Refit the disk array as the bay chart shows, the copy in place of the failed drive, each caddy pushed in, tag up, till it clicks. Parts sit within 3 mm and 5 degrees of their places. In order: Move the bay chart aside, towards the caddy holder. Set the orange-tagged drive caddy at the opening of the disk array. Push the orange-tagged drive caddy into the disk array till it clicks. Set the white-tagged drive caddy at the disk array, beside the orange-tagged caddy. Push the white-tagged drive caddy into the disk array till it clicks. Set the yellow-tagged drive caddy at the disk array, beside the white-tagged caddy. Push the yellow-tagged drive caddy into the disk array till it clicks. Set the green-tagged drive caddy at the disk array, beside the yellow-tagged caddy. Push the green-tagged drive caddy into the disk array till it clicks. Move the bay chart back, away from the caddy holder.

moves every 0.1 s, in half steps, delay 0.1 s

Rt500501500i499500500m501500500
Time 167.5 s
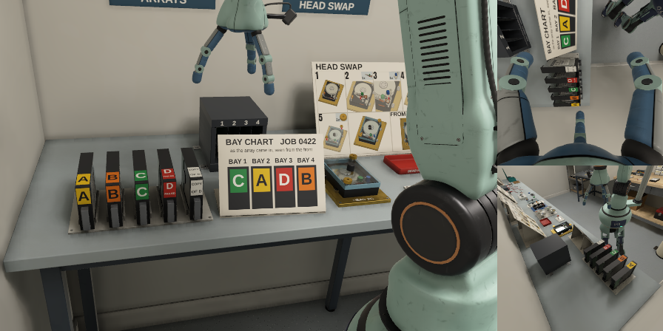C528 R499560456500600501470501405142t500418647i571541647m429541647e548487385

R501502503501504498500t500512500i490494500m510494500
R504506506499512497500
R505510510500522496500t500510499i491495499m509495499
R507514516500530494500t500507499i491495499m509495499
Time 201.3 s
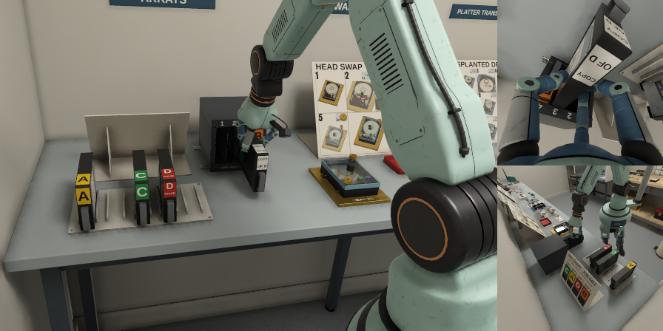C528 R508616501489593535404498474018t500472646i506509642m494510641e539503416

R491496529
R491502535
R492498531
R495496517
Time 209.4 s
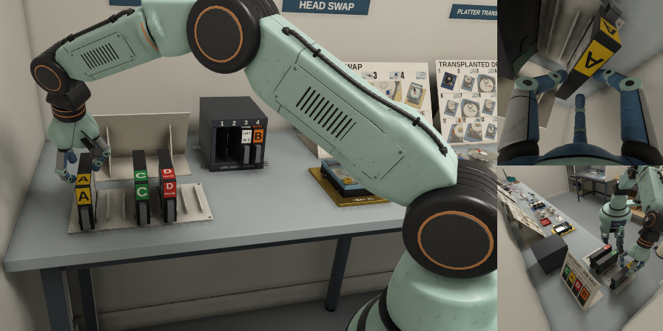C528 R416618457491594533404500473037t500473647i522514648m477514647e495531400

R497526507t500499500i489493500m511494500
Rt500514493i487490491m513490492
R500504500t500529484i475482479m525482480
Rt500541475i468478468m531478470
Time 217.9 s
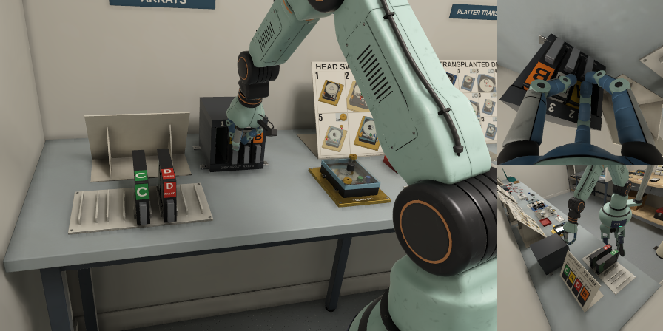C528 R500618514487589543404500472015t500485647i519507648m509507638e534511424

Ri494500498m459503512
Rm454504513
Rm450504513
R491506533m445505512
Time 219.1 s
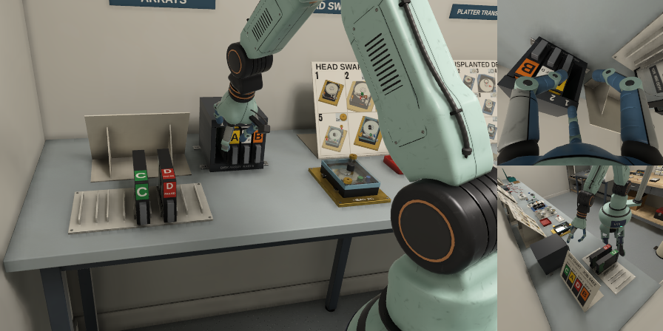C528 R489607495489591540404500473065t500469647i526515646m442516645e534501410

R418468436494500498500m532497502
R416482435494500498500m524497500
R413490436m513500500
R412496435496500500500
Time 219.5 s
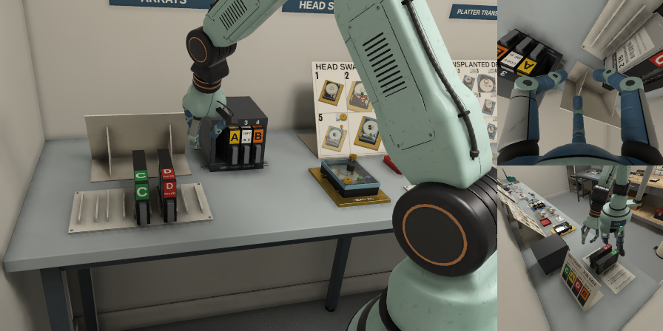C528 R473603482490592538404500473047t500469647i527515646m470514647e528501403

R414504434494500500500m503502500
R413508436
R418512440496500499500
R425514445496498499500
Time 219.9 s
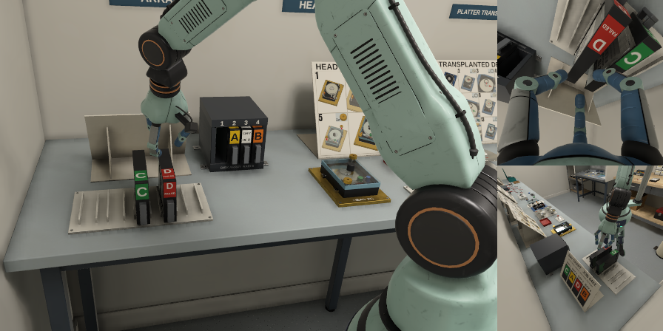C528 R454605468491593535404500474045t500469647i527515646m473516647e520505400

R442514456496498500500
R460512469
R480506486
R493502495
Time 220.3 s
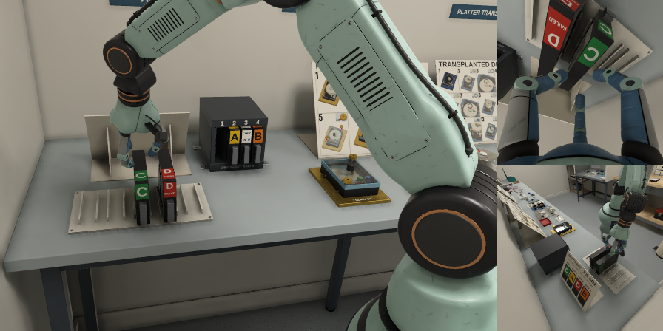C528 R445607461491594533404500473045t500469647i527515646m473516647e514508398

R500500500500500500500
hold
R499504502
R500518506
R497534514
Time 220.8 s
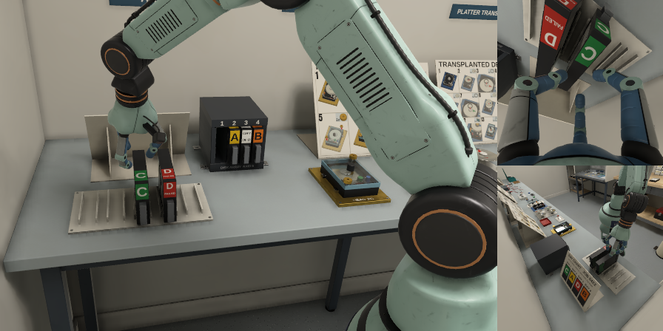C528 R444608462491594533404500473045t500469647i527515646m473516647e514509399

R496544516
R496544516499500502500t500506500i495497500m505497500
R497540512t500512500i490494500m511494500
R499534508t500500499i490494500
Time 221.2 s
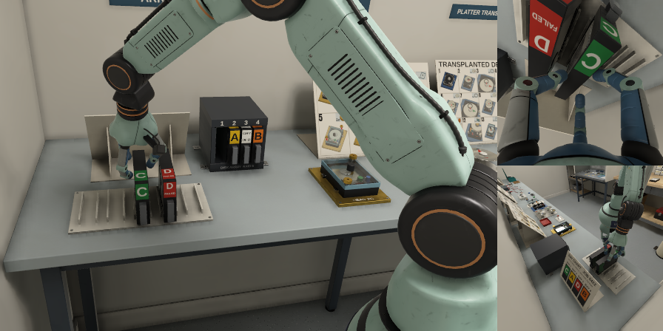C528 R444618465490594533404499473038t500472647i523513647m477514647e510514402

R498520506t500507497i493496497m507495497
Rt500522489i481486487m519486487
Rt500536481i470480475m530480475
Rt500539477i470478473m530478473
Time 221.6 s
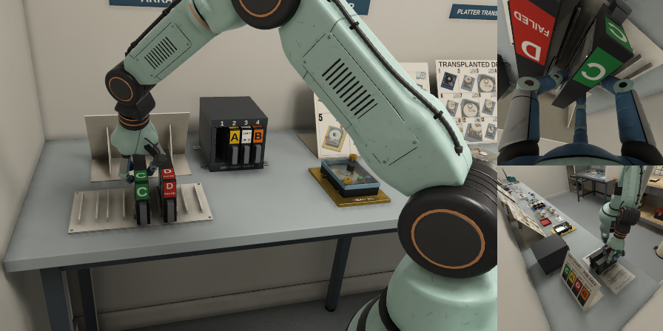C528 R444621466490594533404499473019t500473646i507511641m493511641e509515403

R498494499t500541475i480477481m519477481
R498476499t500540475i483476482m516476482
R498450499t500538477i483475481m516475482
R501422498i484474481m515475482
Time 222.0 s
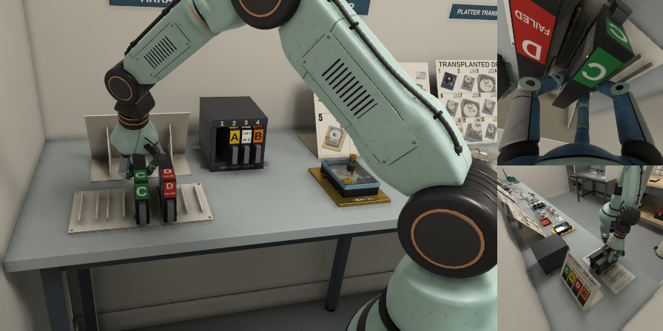C528 R443616466490594533404499473018t500473646i506511641m495511641e511513402

R503404499
R506390500t500539476i485474482m513474483
R513392505
R533406515i487473483m512474484
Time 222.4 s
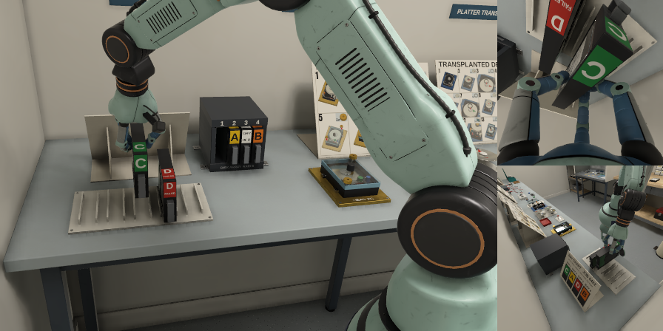C528 R444597466490594533404499473018t500473646i506511641m495511641e518506399

R556426526m511473485
R579454535t500540475i488472483m510473485
R592480540503500499500
R595504542i490472484m508472485
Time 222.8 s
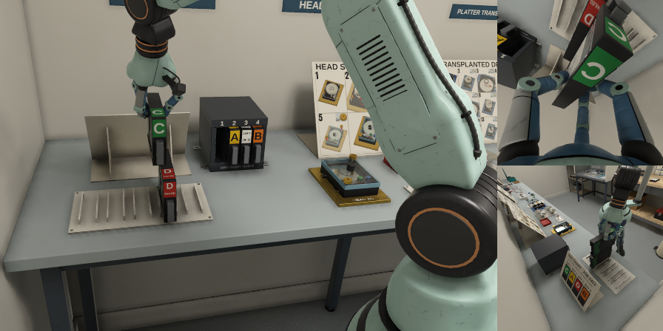C528 R458585472490594533404499473018t500473646i506510641m495510641e528499397

R593520543
R585540540502500501500i491471484m507472486
R579556535
R570568530
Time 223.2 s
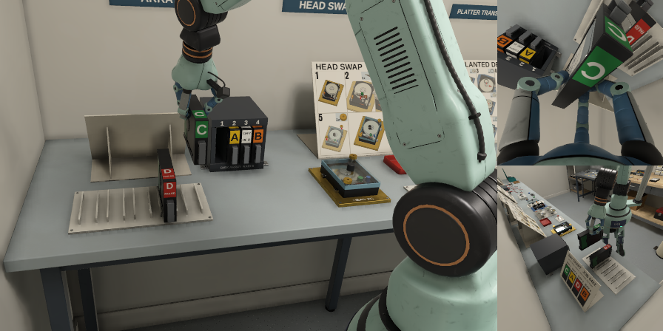C528 R477592481489593534404499473018t500472646i506510641m495510641e534496400

R563576527503502499500
R554576526
R546568525t500541474i492472485m506472487
R533550526
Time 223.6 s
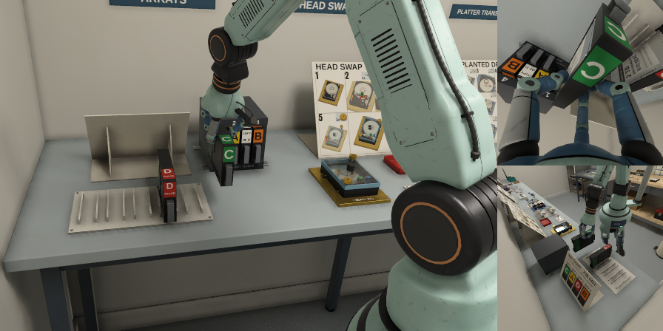C528 R491611488489593535404499473018t500472646i506510641m494510641e534500407

R518532524
R508514514
hold
hold
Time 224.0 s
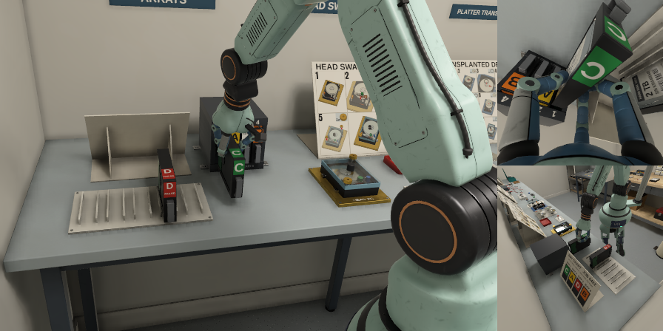C528 R494616492489593535404499473018t500472646i506510641m494510641e533502411

hold
hold
R494496509502500501500t500541473i492472486m505472487
R492496516
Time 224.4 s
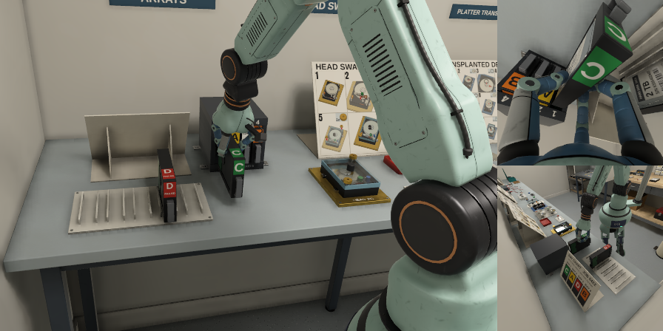C528 R494615492489593535404499473018t500472646i506510641m494510641e533503411

R492498520502502501500
R495498519
R495496517
R496496516
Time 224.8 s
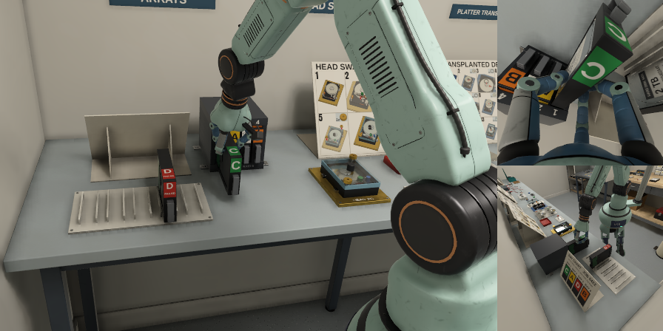C528 R492616496489593536403499474018t500472646i506510641m494510641e532505414

R493496523
R491496529
R492496531
R493496529t500542472m505472488
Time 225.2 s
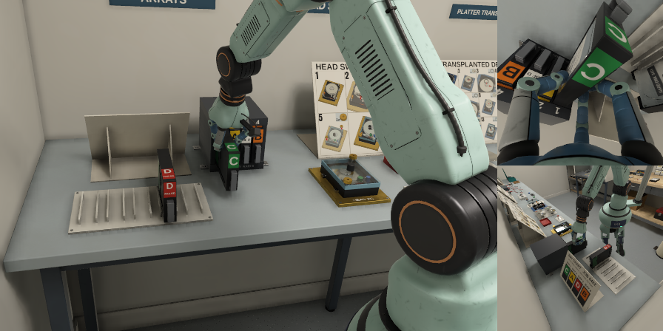C528 R490616502489593536403499474018t500472646i506510642m494510641e531508417

R495496517
hold
hold
R501496498
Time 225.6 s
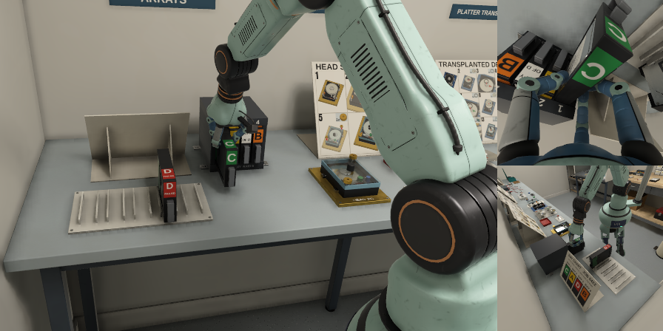C528 R489616505489593536403499474018t500472646i506510642m494510642e530509419

R500500500t500534481i493479490m505479491
Rt500512496i497494498m503495498
Rt500499500i501500500m499500500
Rt500497500i503501500m497501500
Rt500496500i504502500m495502500
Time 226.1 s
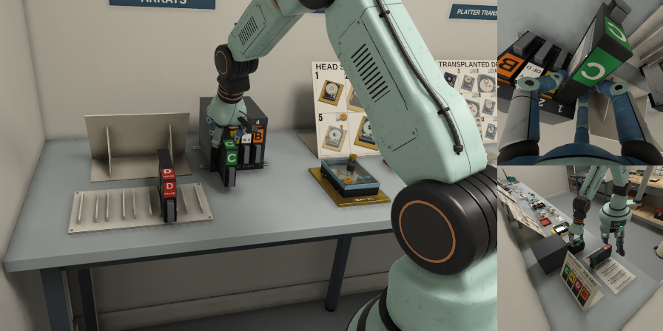C528 R489616505489592536403499474021t500470647i507511642m493511642e530509419

Rt500495500i515505503m484505503
Rt500495500i518505504m481505504
Rt500500499i514503504m486503504
R501496498t500504500i507501502m493501502
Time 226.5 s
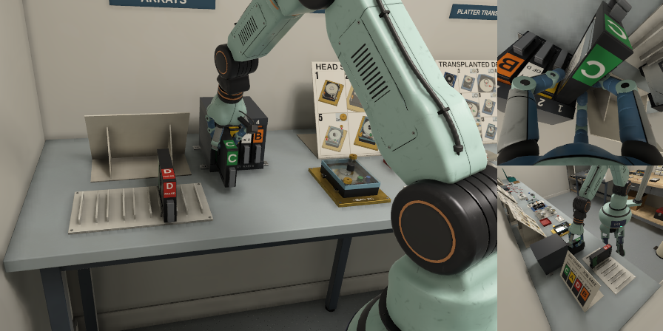C528 R489616505489592536403499474043t500464647i522515645m478515645e530509419

R503478493t500505500
R505460483t500505500i496497500m504497500
R513454466t500512500i490494500m510494500
R522456450498498499500t500512500i490494500m510494500
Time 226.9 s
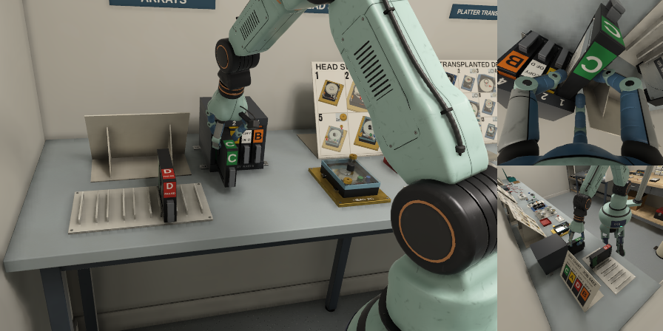C528 R490610502489592537403499474041t500470647i524514646m476514646e533504414

R532472435496498499500t500501500
R537490427494500498500t500509496i488493494m512493494
R539502423494500498500t500505500i497498500m503497500
R536512426t500504501m501499501
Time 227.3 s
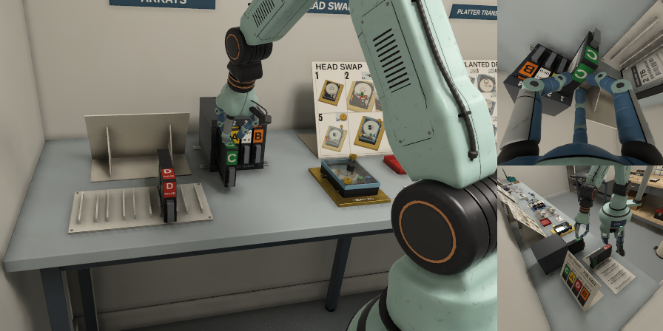C528 R498605488490593534404499474015t500481645i511507644m488507644e539496403

R525534441496498499500t500501502
R515556461t500508496i490494495m510494495
R504560489t500520489i476486484m524486484
R498548510t500500501i502501501m498501501
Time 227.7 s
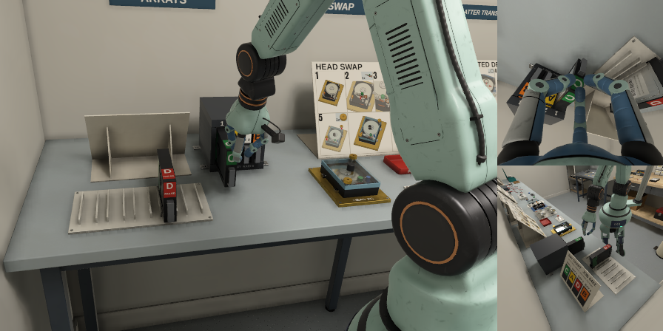C528 R502614476490594533404499473004t500488644i508505644m492505644e538496402

R494526526t500494504
R491510535i507505504
R486502546504500500500
R481500564506500500500
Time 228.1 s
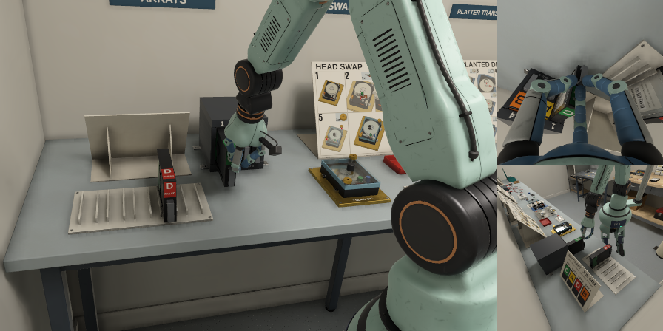C528 R501619482490594533404499473010t500485647i512507646m491506645e535500408

R476500579507500503500m494502502
R475500587509500504500m494501502
R475500585509502504500m494501502
R478500577509502504500
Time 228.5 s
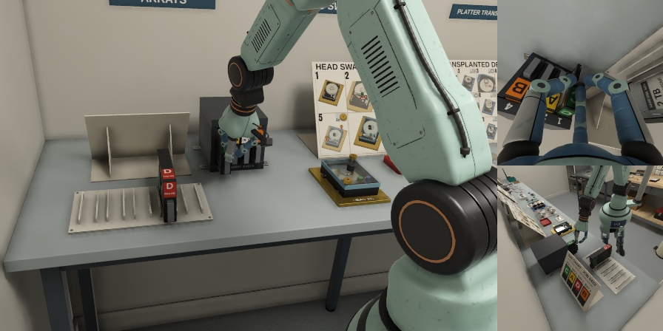C528 R495619501488591539404499473013t500485647i513507647m488507646e532507417

R484500558m497501501
R488500541504500500500m497500501
R491498533
R491502535m486503505
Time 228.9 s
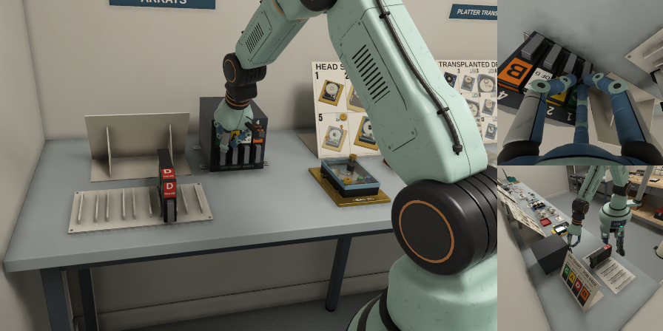C528 R493618509488590542404500472009t500485647i513508647m500507642e531511421

R489504539m479502507
R488506541497502501500m472502510
R488506536m465503512
Rm459503513
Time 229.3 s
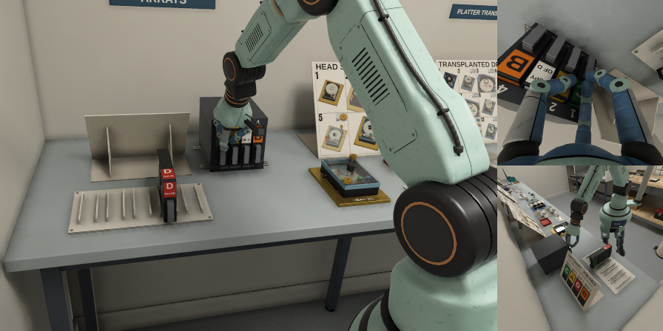C528 R493618512487590543404499471015t500485647i519507648m509507637e531512423

Rm455504513
Rm451504513
R489506532m446505513
R495504513m442506513
R501500492496504499500t500495500i498503498m434509510
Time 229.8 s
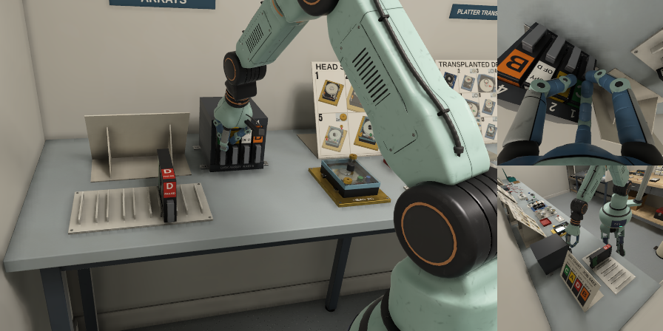C528 R493618511486589543404500471014t500485647i518507648m508508639e531511422

R503492471497502497500t500490500i505505499m434510506
R501478460497498497500
R488464470498490495500m456506499
R475460488498482488500m471502497
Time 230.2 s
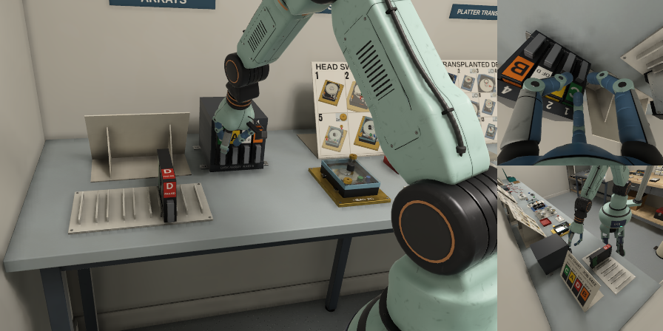C528 R494615503487589543405501468042t500476647i520512647m463512648e533505415

R460450497501476486500m481501498
R456446498501470486500m520500501
R451444498501466486500m529499501
R453450499502466484500m531499500
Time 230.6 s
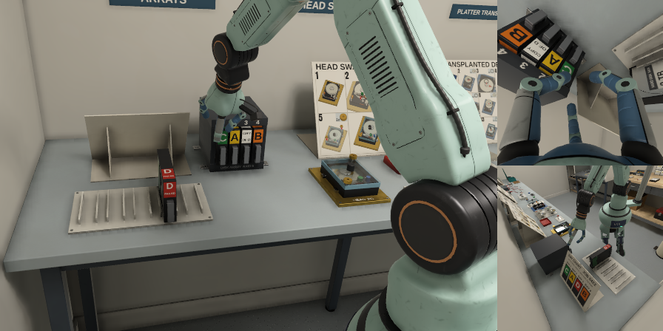C528 R485604502487590542414511450050t500475647i522513647m452514648e531504412

R453458499504466484500m519498499
R453468499503468486500m510499499
R453478499503468486500
R452486501504466484500
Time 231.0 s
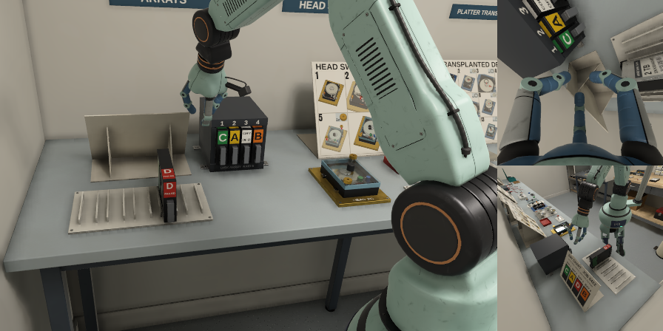C528 R475595502488591541431522431034t500475647i522513647m477513647e528506412

R452492501506466485500
R452498501505466487500
R455500500503468486500
R453500499504466484500
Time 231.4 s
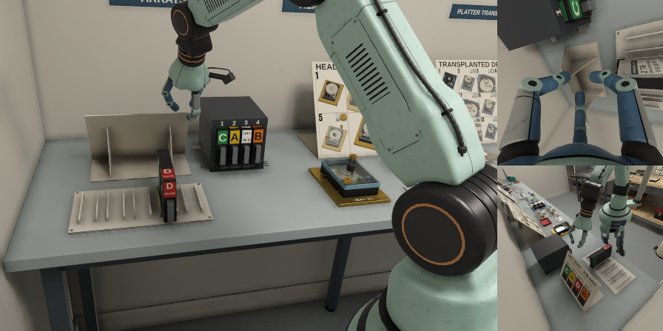C528 R465594502488591540454531417034t500475647i522513647m478512647e523510413

R452500501504466484500
R452502501503468486500
R453500499505466487500
R453500499505466487500
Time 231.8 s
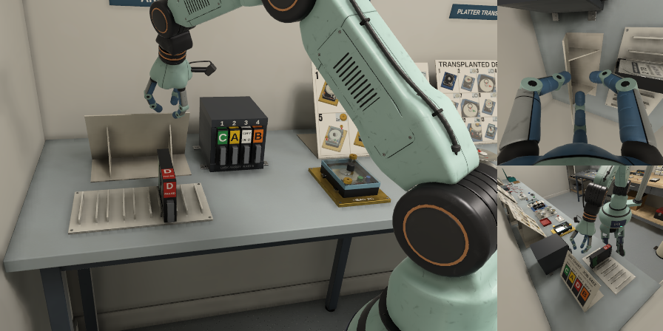C528 R454594502489591540480537409034t500475647i522513647m478512647e517516416

R453500499504466484500
R454500501504468484500
R454500501505468487500
R460500499504470489500
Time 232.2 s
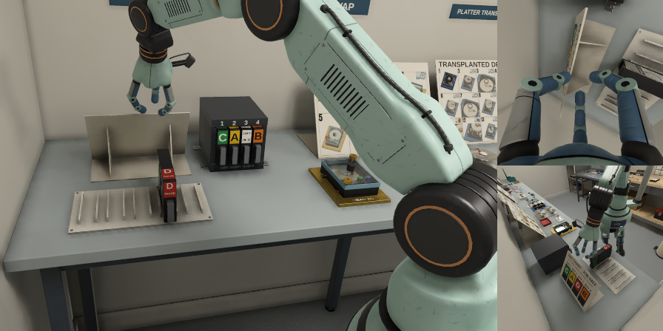C528 R444594502489591540507540409034t500475647i522513647m478512647e511524418

R468500500504476491500
R477502499500484494500
hold
R497500501500498500500
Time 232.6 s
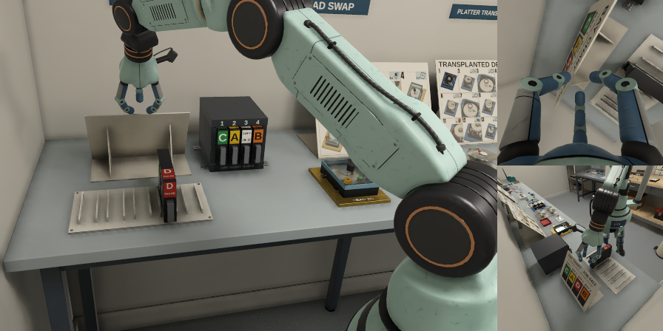C528 R438594502489591539524541412034t500475647i522513647m478512647e508529419

R500498500
hold
R500502500502500501500
R500510504506500500500
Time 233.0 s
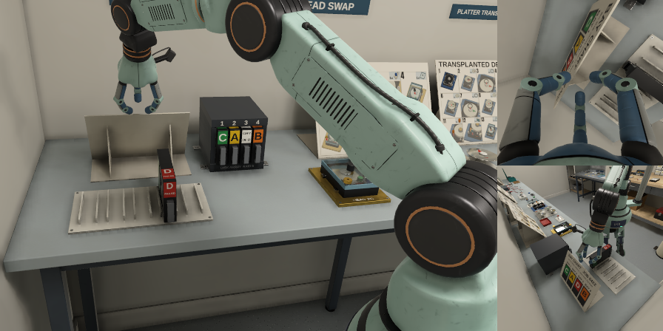C528 R438595503489591540525542413034t500475647i522513647m478512647e508529419

R498516510510500502500
R497524512511498504500
R497528514511498504500t500505500i495497500m505497500
R496532516507500503500
